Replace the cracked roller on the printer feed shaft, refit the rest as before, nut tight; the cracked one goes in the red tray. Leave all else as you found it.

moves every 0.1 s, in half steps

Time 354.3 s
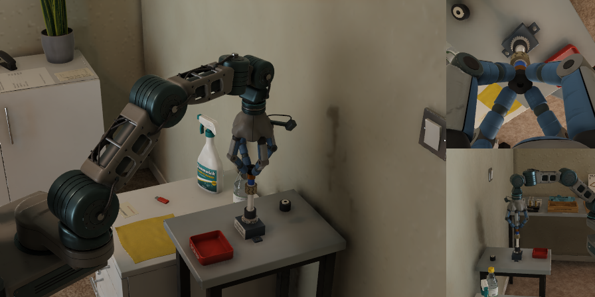C528 R518705610500600500412500452023t500478655i521500656m500520655r479500655e465637562

R500498500501476498500e498508496
R500498500502478501500
R502498501502478501500m499484492
R500498500500478500500m499484492
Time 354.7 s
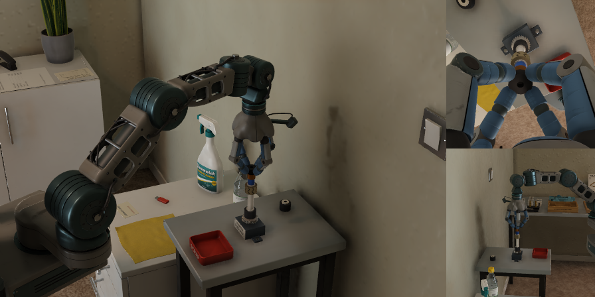C528 R518705610499600500422500438023t500478655i521500656m500521655r479500655e465639561

R500498500498478499500m499484492
R500498500498476499500m499484492
R498498499501480498500m499484492
Rm499484492
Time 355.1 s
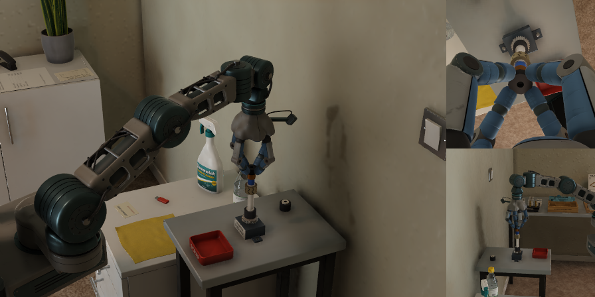C528 R518705610500600500432500427023t500478655i521500656m500520655r479500655e466649561

R500498500500498500500m499484492
Rm499484492r515500493
Rm498484492
Rm498484492
Rm498484492
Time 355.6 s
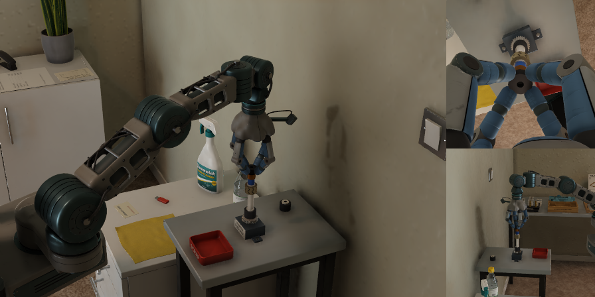C528 R518705610500600500432500427023t500478655i521500656m500520655r479500655e467649561

Rm498484492
Rm498484492
R500496500m498484491
Rm498484491
Rm498484491
Rm498484491
Rt500506497i487500493m498486493r513500493
Rt500503499i494500497m499494497r506500497
R500496500500504500500t500499500i501500500m500501500r499500500
R500496500500520500500
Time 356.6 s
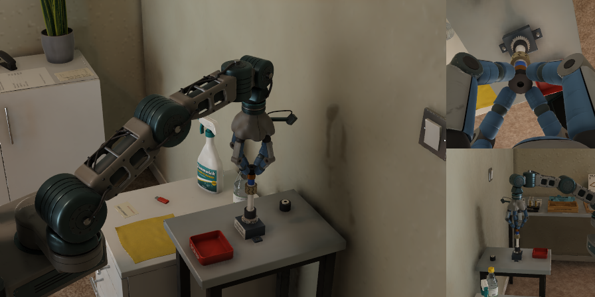C528 R518705610500600500430500429026t500477655i523500656m500522656r478500656e467648561

R500498500500538500500e504496498
R498498499500566500500e508496495
R500500500500590500500
R500500500500604500500
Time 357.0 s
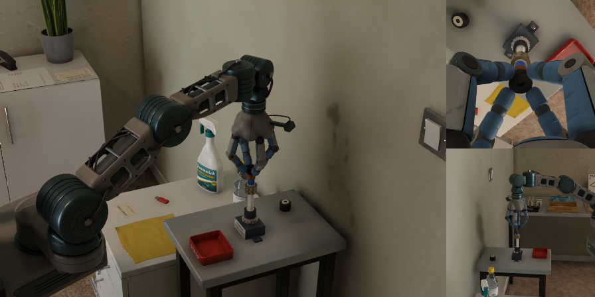C528 R518704610500600500403500475027t500477655i523500656m500523656r477500656e467648561

R498500499500608500500m500498499
R500500500500608500500r502500499e495496501
R499498502500606500500i498500499
R500498500500606500500m500498499
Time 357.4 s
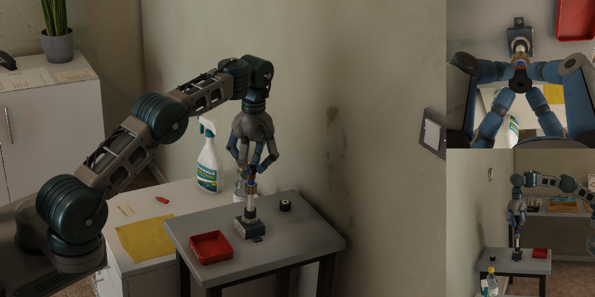C528 R518704610500600500414500552027t500476655i523500656m500523656r477500656e465647561

R500498500500606500500t500501499m500497499
R500498500500606500500r503500499e502458497
R500500500500606500500t500502499
R498500499500608500500
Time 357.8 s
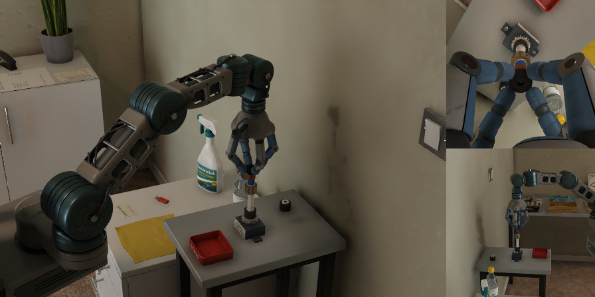C528 R518704610500600500476500597027t500477654i523500656m500523656r477500656e465641562

R498500499500608500500i497500499
R500500500500606500500t500501500m500496498r503500499
R500500500502606501500
R498500499502606501500r504500498
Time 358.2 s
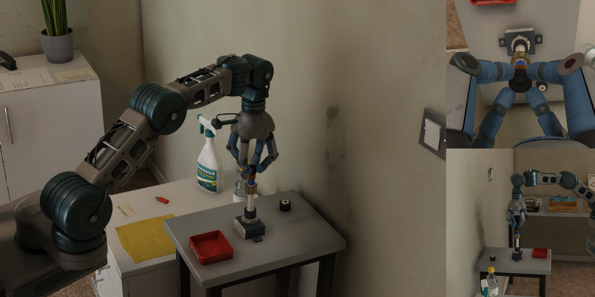C528 R518704610500600500553500585026t500477655i523500656m500523656r477500656e465642562

R498498499500606500500m500496498
R500498500499608502500
R500498500500608500500t500501500m500495498
R498498499500608500500i497500499
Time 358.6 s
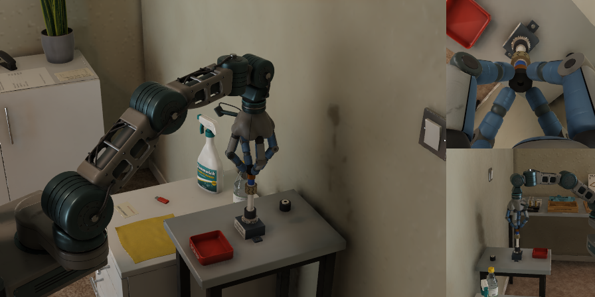C528 R518704610500600500598500522026t500477655i523500656m500523656r477500655e465641562

R498498499500606500500
R500500500500606500500
R500498500501608498500m500494498r504500499
R498498499501608498500e498498499
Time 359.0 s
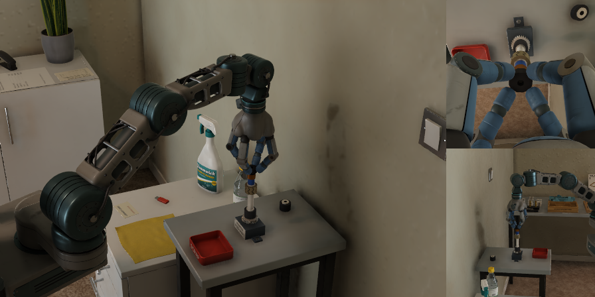C528 R518704610500600500584500446026t500477655i523500656m500522656r478500655e465642562

R498498499500608500500i496500498e502488497
R500498500500606500500m500494497r504500498
R500498500500606500500
R500498500501608498500
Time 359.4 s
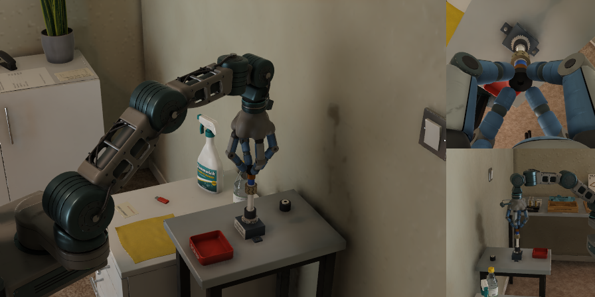C528 R518704610500600500531500405026t500477655i523500656m500522656r478500655e465641562

R500498500500606500500e500494496
R499500502500572500500i496500498
R499500502500530500500i496500498
hold
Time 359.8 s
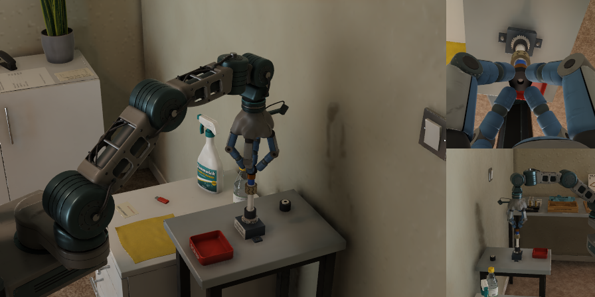C528 R518703610500600500478500402023t500477655i521500655m500519654r480500654e465640562

R500502500m500498499
Rt500496502i502500501m500503502r497500502
Rt500500501i497500499m500499500r502500500
R500502500500498500500i498500500r502500500
Rt500502499i497500499
R500502500500494500500m500498500
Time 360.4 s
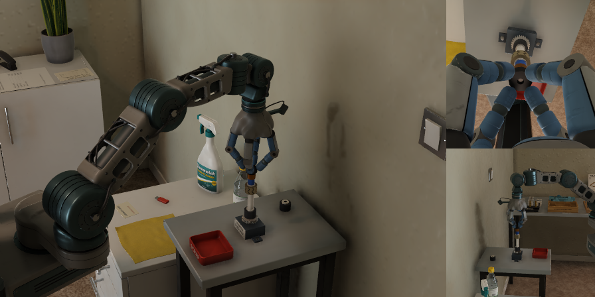C528 R518703610500600500479500402024t500477656i521500655m500520655r480500655e465640562

R500502500500480500500
R500502500500462500500
R500502500500434500500
R500502500500408500500e501504498
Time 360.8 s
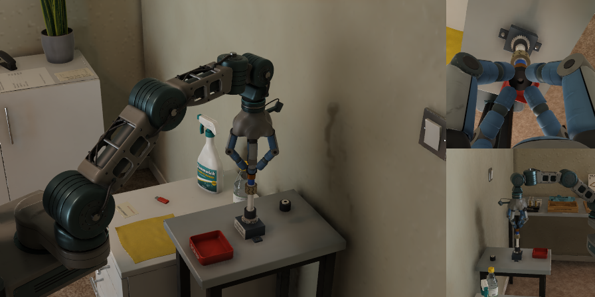C528 R518703610500600500507500400023t500477655i521500655m500519655r480500655e465639561

R499502502500392500500
R499502502500390500500
R499502502500390500500e504502500
R499502502500390500500
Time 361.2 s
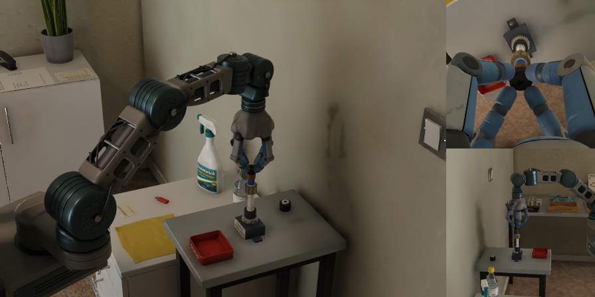C528 R518703610500600500575500434023t500477655i521500655m500519655r480500655e464639561

R499502502500388500500
R499502502499388502500
R499502502499390502500
R499502502500390500500
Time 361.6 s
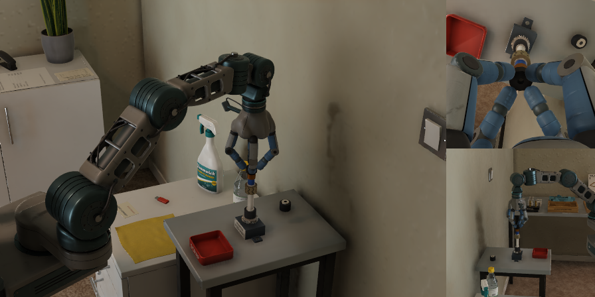C528 R518703610500600500600500509023t500477655i521500655m500520655r480500655e465639561

R497502501500390500500
R497502501500390500500
R497502501500390500500
R498502499498390499500e501510503
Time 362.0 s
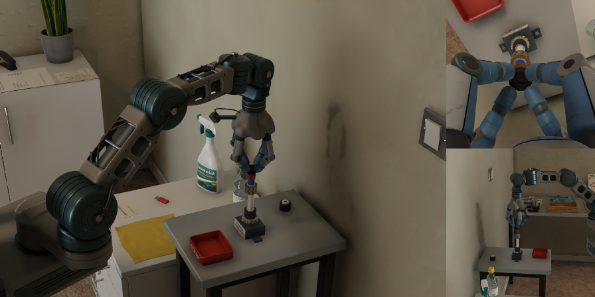C528 R518703610500600501570499571023t500477655i521500655m500520655r479500655e465638561

R498502499498390499500
R498502499499390502500
R498504499499390502500
R498504499498390499500i498500500
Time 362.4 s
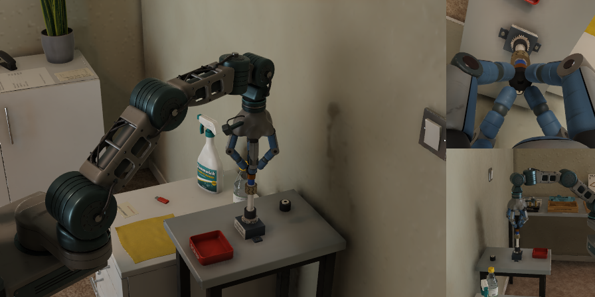C528 R518703610500600500487500599023t500477655i520500655m500520655r479500655e465639561

R498502499498390499500e497506501
R498500499500390500500
R501500498500390500500
R500500500500390500500
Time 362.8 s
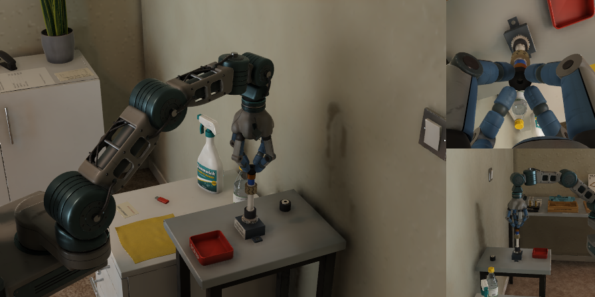C528 R518703610500600500420500559023t500477655i520500655m500519655r479500655e465639561

R500498500498392499500
R501498498498394499500
R500498500500426500500t500501500i498500499r502500499
Ri498500499
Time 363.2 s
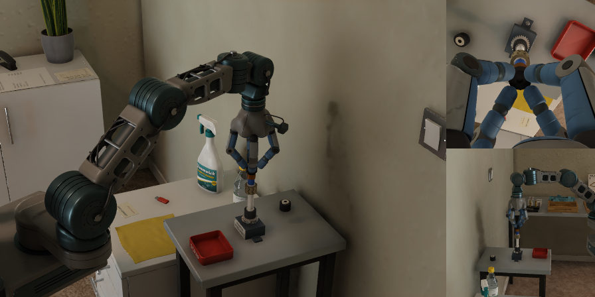C528 R518703610500600500400500493022t500477655i519500655m500518655r481500655e465639561

R500500500500494500500m500499500r501500500
Rt500501500r501500500e500508500
Rt500501500i498500500m500498500r502500500
Rt500502500i497500499m500497499r503500499
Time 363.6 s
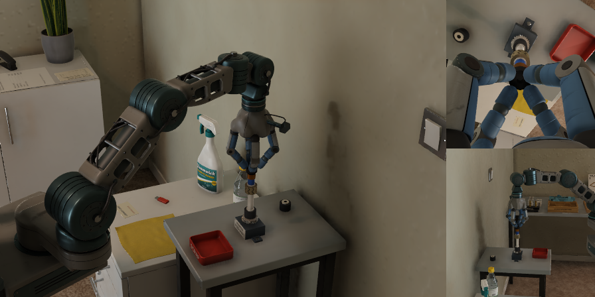C528 R518703610500600500400500490020t500479655i518500654m500517655r482500655e465640561

Rt500503500i497500499m500496499r504500499
Rt500503499i495500498m500495498r505500498
Rt500504499i495500498m500494498r505500498
Rt500502499i498500499m500497499r502500499
Rt500495501i505500501m500506501r495500501
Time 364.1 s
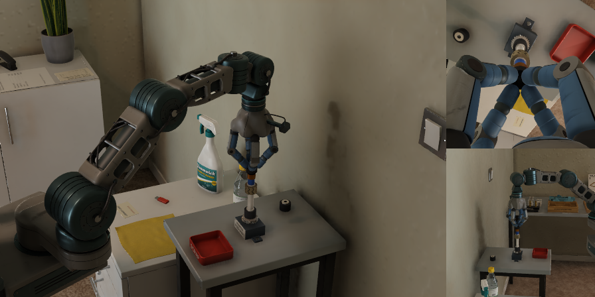C528 R518702610500600500400500490013t500483655i515500654m500514654r485500654e465640561

R500502500500504500500t500488502i514500503m500515503r486500503
R500502500500510500500t500486503i517500504m500518504r484500504
R500500500500524500500i513500503m500515503r487500503
R500498500500546500500m500507501
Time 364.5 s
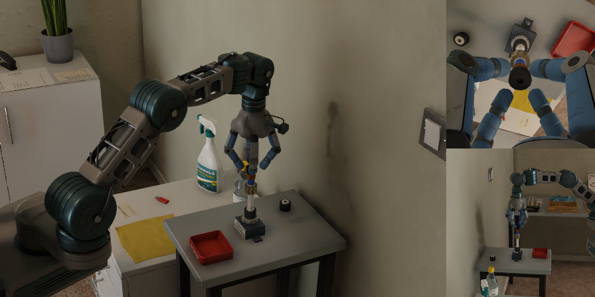C528 R518703610500600500400500496038t500471657i528500657m500528657r473500657e465639561

R500500500500570500500
R500500500500592500500e501504498
R499500502500606500500
R497502501500610500500
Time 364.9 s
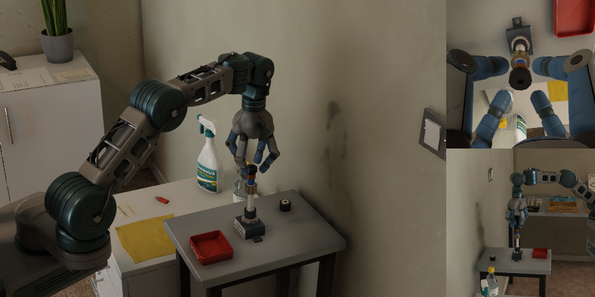C528 R518703610500600500414500550045t500468658i532500657m500532657r468500657e465639561

R500502500500610500500
R501502498500612500500e503506499
R500502500500612500500
R500502500500610500500
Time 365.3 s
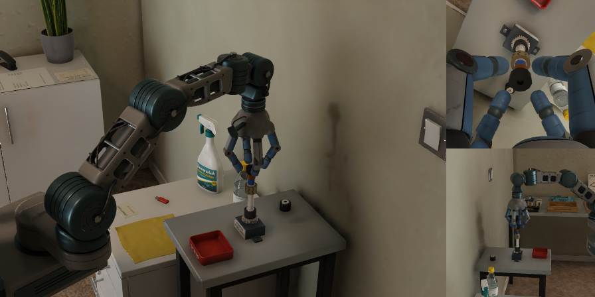C528 R518703610500600500488500599045t500468658i532500657m500532657r468500657e464639561

R500502500500610500500
R500504500500612500500
R500502500500612500500
R500502500500610500500
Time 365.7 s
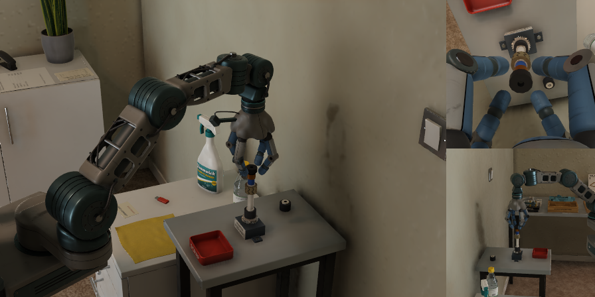C528 R518704610500600500565500576045t500468658i532500657m500532657r468500657e464639562

R500502500500610500500
R500502500500610500500
R500502500502612501500
R500504500502612501500
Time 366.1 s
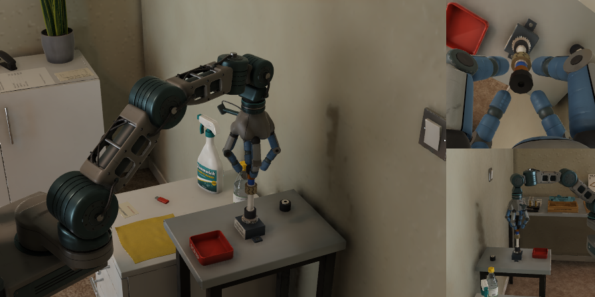C528 R518704610500600500600500505045t500468658i532500657m500532657r468500657e465638562

R501504498500612500500e501506498
R500504500500610500500
R500502500500610500500
R500500500500612500500
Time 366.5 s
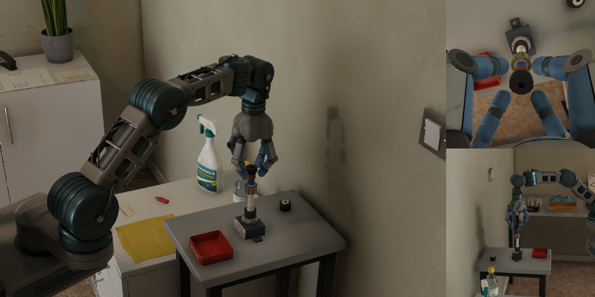C528 R518705610500600500571500430045t500468658i532500657m500532657r468500657e465638561

R499502502500612500500
R499502502500610500500
R501500498500610500500
R500500500500612500500
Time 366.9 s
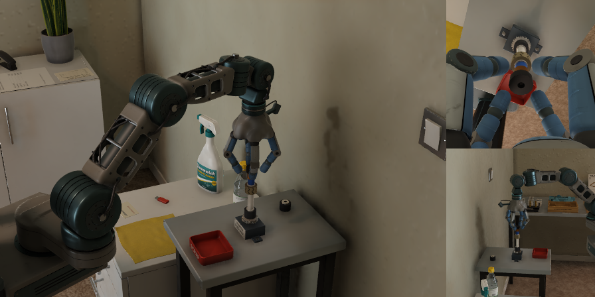C528 R518705610500600500497500400045t500468658i532500657m500532657r468500657e465636561

R499500502500586500500
R500500500500542500500
Re497528501
hold
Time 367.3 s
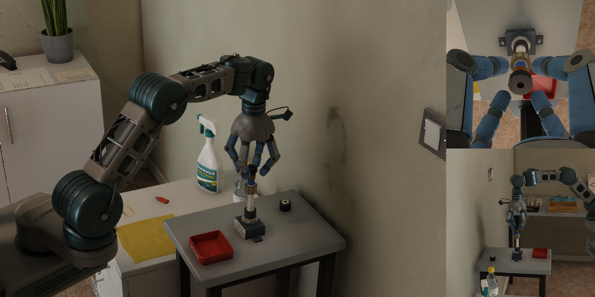C528 R518705610500600500459500409045t500468658i532500657m500532657r468500657e465636561

R500500500498500499500e499526502
Re497530501
R498500499500500500500
hold
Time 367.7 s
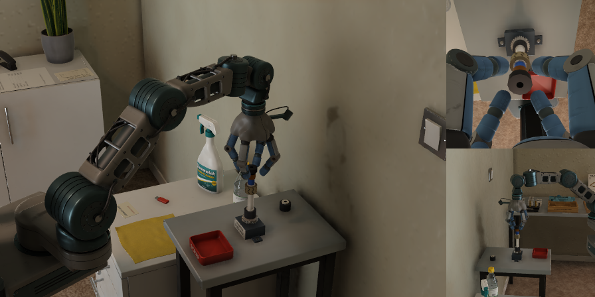C528 R518705610500600500459500409045t500468658i532500657m500532657r468500657e465639562

hold
hold
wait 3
R500502500
hold
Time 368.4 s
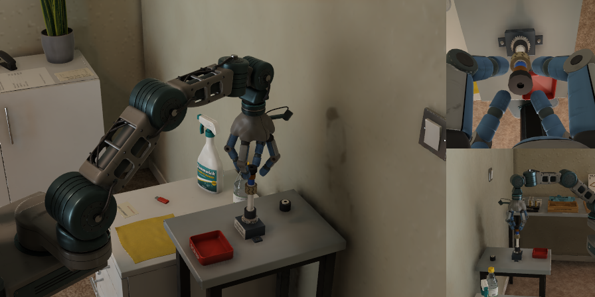C528 R518705610500600500459500409045t500468658i532500657m500532657r468500657e465639561

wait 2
Rt500512500i488500500m500488500r512500500
hold
Rt500508500i492500500m500492500r508500500
R500500500500498500500t500504498i493500497m500494497r507500497
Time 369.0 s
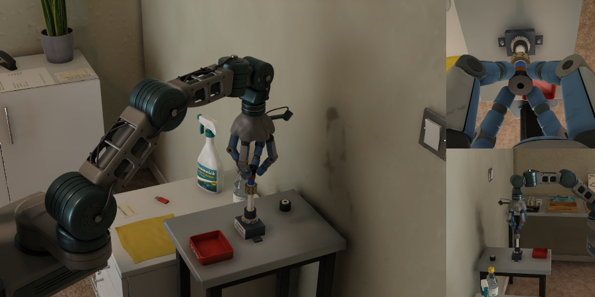C528 R518705610500600500459500409026t500477658i523500658m500522658r478500658e465639561

Rt500508495i488500494m500489494r511500494
R498500499500494500500t500512494i482500491m500483491r517500491
R498498499500478500500
R498496499500456500500t500508496i487500494m500489495r512500494
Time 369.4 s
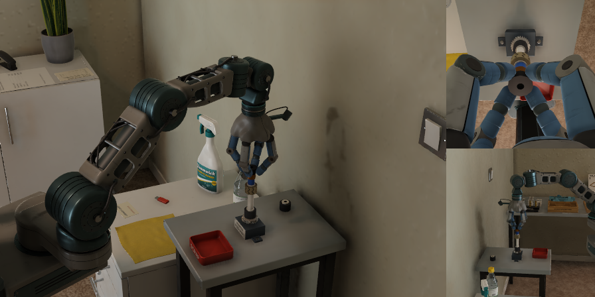C528 R518706610500600500466500406023t500479657i521500657m500520656r479500656e465639561

R500496500500428500500t500509496i485500493m500487494r514500493
R500496500500404500500t500511495i483500491m500485493r516500492
R498496499500392500500t500512494i481500490m500483492r518500491e500502500
R498496499500392500500m500483491
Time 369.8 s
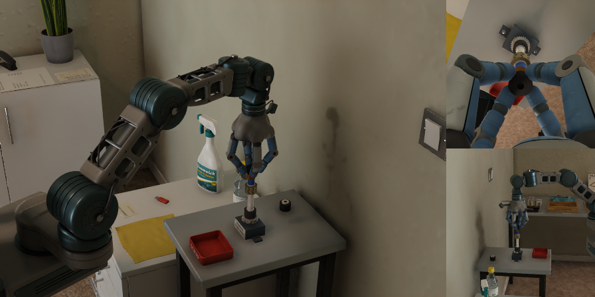C528 R518706610500600500529500404023t500479656i521500657m500520656r479500656e465639562

R498496499500392500500
R498496499500392500500e501502498
R498496499502390501500
R498496499500390500500
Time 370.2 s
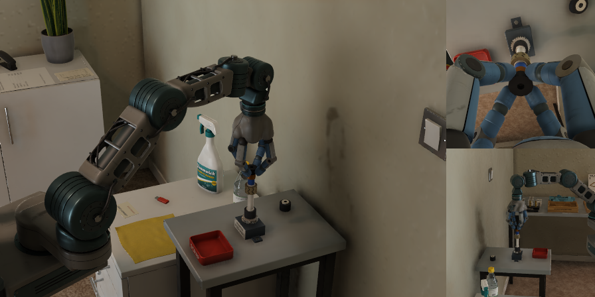C528 R518706610500600500589500454022t500479656i521500657m500520656r480500656e465639561

R497496501500392500500
R497496501499392502500e503502502
R498496499499392502500
R498496499500392500500e501506498
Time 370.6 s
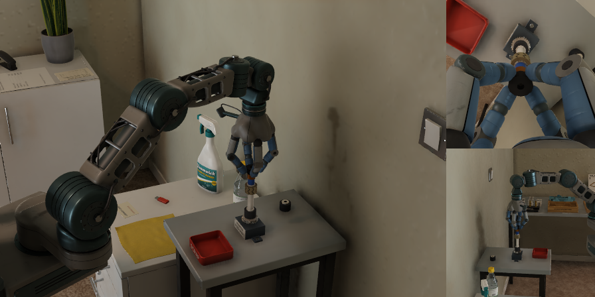C528 R518706610500600500595500531022t500479656i521500657m500520656r480500656e465639561

R498496499500392500500
R498496499500390500500
R498496499500390500500
R497496498500392500500e499502497
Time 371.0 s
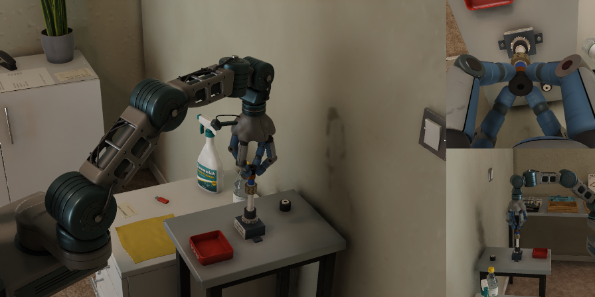C528 R518706610500600500552500586022t500479656i521500657m500520656r480500656e465639561

R498496499500392500500
R498496499500392500500
R498496499498392499500
R498496499498392499500
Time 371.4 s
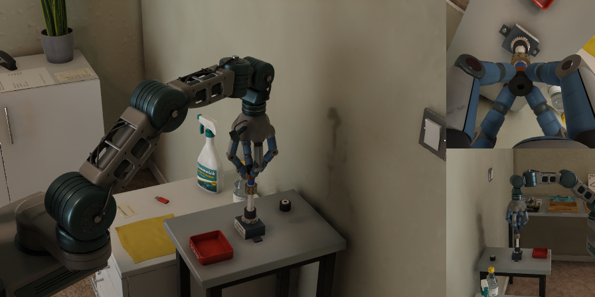C528 R518706610500600500465500594022t500479656i521500657m500520656r479500656e465640561

R498496499500392500500
R498496499500392500500e501504498
R498496499500390500500
R498496499500392500500
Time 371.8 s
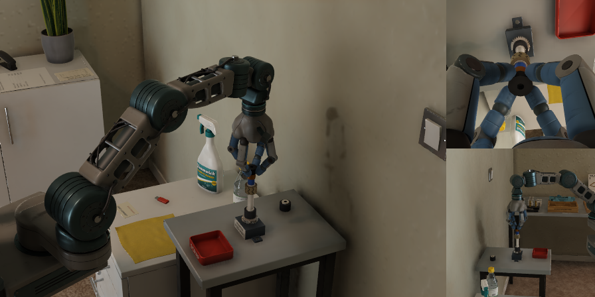C528 R518706610500600500408500540022t500479656i521500657m500520656r479500656e465640561

R498496499500392500500
R498496499500396500500e498502499
R498496499500424500500t500511495i481499490r518499491
R498496499501452498500i481499490r518499491
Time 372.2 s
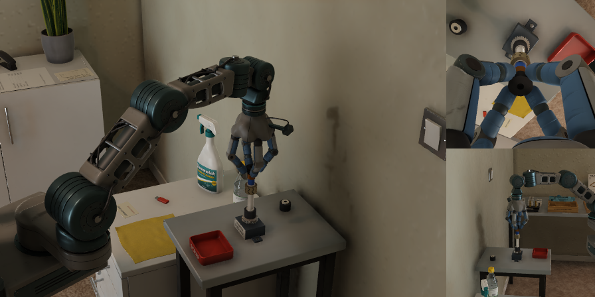C528 R518706610499600500404499471022t500479656i521500657m500520656r479500656e465640561

R498496499501466498500i481499490r518499491
R498496499500470500500t500509496i484499492m501487494r515499493
R498498499500470500500t500511495i482499490m501485492r517499491
R500496500500470500500i481499490m501484492r518499491
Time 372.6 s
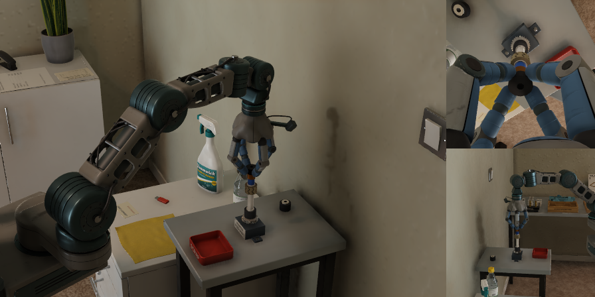C528 R518706610500600500412500452023t500479656i521500657m500520656r479500657e465640561

R500496500500472500500t500507497i487498493m501490495r512498494
R498498499500482500500t500509496i485498492m501488494r514498493
Rt500507497i487498493m501490495r512498494
Ri487498493m501490495r512498494
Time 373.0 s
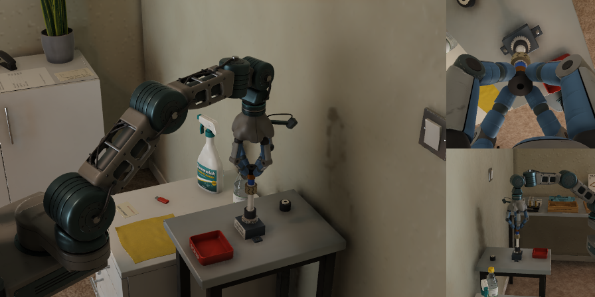C528 R518705610500600500422500438023t500478657i521500656m500520656r479500657e465641561

Rt500509496i485498492m501488494r514498493
Rt500508497i487499494m501489495r512499494
Rt500503499i495499498m500496498r505499498
R498496499498502499500t500499500i501500500m500501500r499500500
R500498500498512499500t500497500i503500500m500503500r497500500
R498498499500528500500t500495500i505500500m500505500r495500500
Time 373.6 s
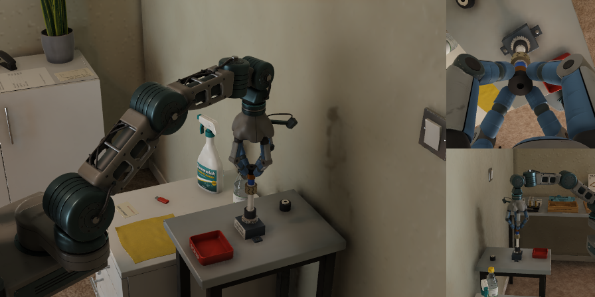C528 R518705610500600500421500439026t500477657i523500657m500522656r478500657e465641561

R500498500500560500500t500494500i506500500m500507500r493500500
R501500498500592500500m500506501
R500502500500608500500
R499500502500612500500i502500501
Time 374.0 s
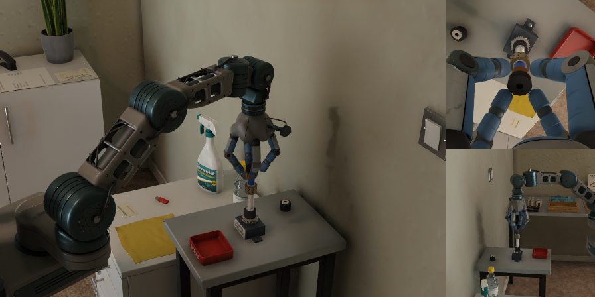C528 R518705610500600500400500496038t500471657i528500657m500528657r471500657e465640561

R500500500500612500500
R500500500499612502500
R500498500500612500500
R500500500500610500500
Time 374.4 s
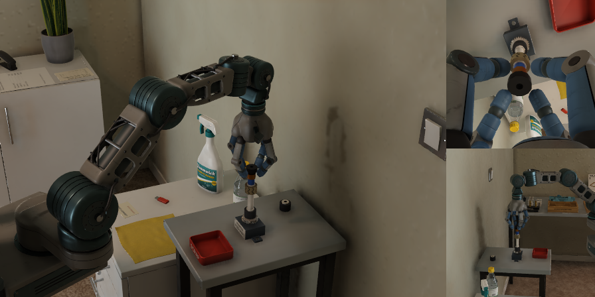C528 R518705610500600500430500571039t500471657i530500658m500529657r470500657e465638561

R500500500500610500500
R500500500499612502500
R499500502500612500500
R500500500500612500500
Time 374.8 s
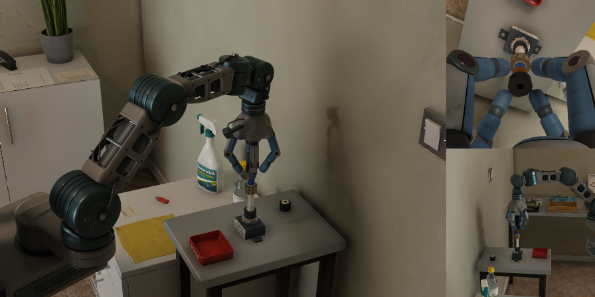C528 R518705610500600500504500600039t500471657i530500658m500529657r470500657e465636561

R500498500500612500500
R500500500500612500500
R500500500500612500500
R501500498500612500500
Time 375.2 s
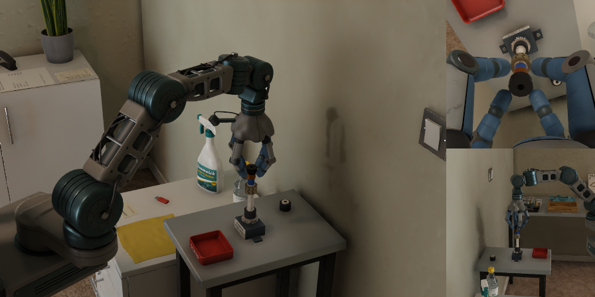C528 R518705610500600500577500564039t500471657i530500658m500529657r470500657e464635562

R500500500500610500500e504546498
R500500500500610500500
R498500496500612500500
R501498503500612500500
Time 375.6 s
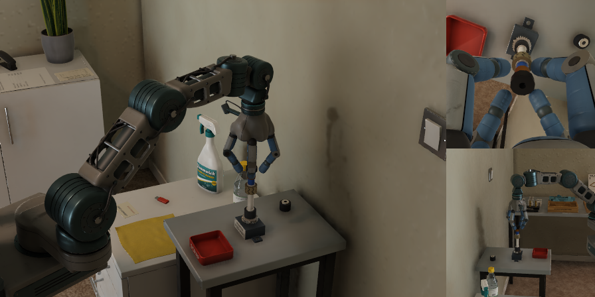C528 R518705610500600500600500498039t500471657i530500658m500529657r470500657e464640562

R502502501500612500500e504504498
R500500500500612500500
R498500499500612500500
R500500500501612498500e500500496
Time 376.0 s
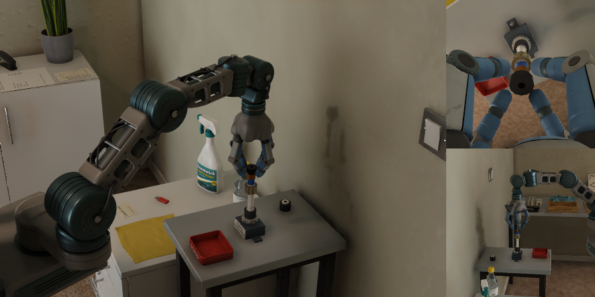C528 R518705610499600499558500419039t500471657i530500658m500529657r470500657e465640562

R500500500501612498500
R500500500500612500500
R499500502500612500500e503502499
R500500500500606500500
